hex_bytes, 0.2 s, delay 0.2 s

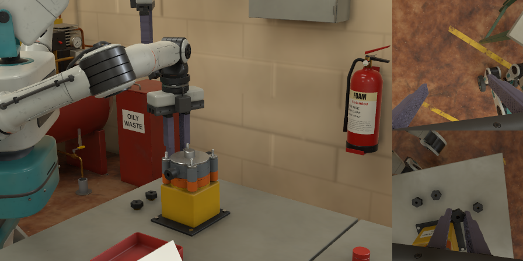R -52 470 1288, 0 100 -1, 85 0 52, 26. L -153 277 1742, 0 100 0, 1 0 -100, 128. Camera 572, 0 30 95, 100 2 0

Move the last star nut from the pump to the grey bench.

8077FF95A8027ECA8AFFF800800800800800800000
